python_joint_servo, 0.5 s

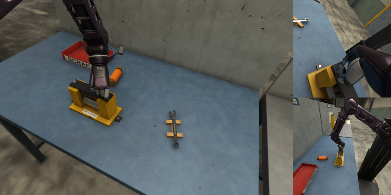R joints 4 121 -89 99 -33 57 -12, 8 -503 124, 0 -1 -100, -66 75 -1, 3, tips 15 27 90, 15 49 91, 5 37 54, -8 33 49, -18 34 44. Torso joints 741. Base. Camera -326 -208 573, 34 -60 -72, -84 -54 5
arm.servo_j([0.076, 2.107, -1.559, 1.734, -0.579, 0.989, -0.211])
arm.gripper.move(0.003)
arm.move_thumb(0.015, 0.027, 0.090)
arm.move_index(0.015, 0.049, 0.091)
arm.move_middle(0.005, 0.037, 0.054)
arm.move_ring(-0.008, 0.033, 0.049)
arm.move_little(-0.018, 0.034, 0.044)
torso.move(0.741)
base.move(0.000, 0.000, 0.000)

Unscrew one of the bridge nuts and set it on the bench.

arm.servo_j([-0.239, 2.224, -1.374, 2.136, -1.512, 0.564, -0.108])
arm.gripper.move(0.000)
arm.move_thumb(0.015, 0.031, 0.088)
arm.move_index(0.015, 0.046, 0.089)
arm.move_middle(0.005, 0.038, 0.053)
arm.move_ring(-0.008, 0.034, 0.048)
base.move(0.000, 0.000, -0.001)
